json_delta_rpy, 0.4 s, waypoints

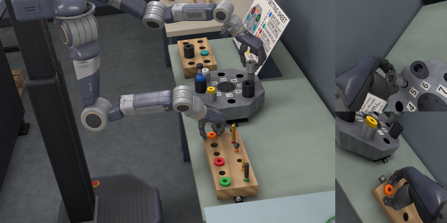R 475 -252 838, 0 0 -100, 90 43 0, 36, tips 15 21 124, 23 72 125, 7 72 125, -10 40 66, -21 39 60. L 682 6 953, 0 0 -100, -91 42 0, 32, tips 16 -22 124, 25 -69 126, 5 -68 125, -10 -43 55, -22 -42 51. Base. Camera 302 -1462 1820, 2 81 -58, 99 -8 -9

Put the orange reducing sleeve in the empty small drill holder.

{"right": {"position": {"x": -0.4, "y": 1.4, "z": 0.3}, "rotation": {"roll": -0.1, "pitch": 0.0, "yaw": 0.0}, "grip": 0.37, "thumb": {"thumb_x": 0.1, "thumb_y": 0.4, "thumb_z": 0.1}, "middle": {"middle_x": 0.0, "middle_y": 0.1, "middle_z": 0.0}, "ring": {"ring_x": 0.0, "ring_y": 0.1, "ring_z": -0.2}, "little": {"little_x": 0.2, "little_y": -0.1, "little_z": 0.1}}, "left": {"position": {"x": -0.7, "y": 2.4, "z": 2.6}, "rotation": {"roll": -0.1, "pitch": 0.0, "yaw": 0.0}, "grip": 0.18, "thumb": {"thumb_x": 3.9, "thumb_y": -38.8, "thumb_z": -15.0}, "index": {"index_x": -4.6, "index_y": 23.3, "index_z": -8.0}, "middle": {"middle_x": 0.2, "middle_y": 17.2, "middle_z": -7.1}, "ring": {"ring_x": -0.1, "ring_y": -0.3, "ring_z": -0.2}, "little": {"little_x": 0.4, "little_y": 0.0, "little_z": 0.0}}, "base": {"forward": 0.1, "left": 0.0, "turn_left": 0.0}}
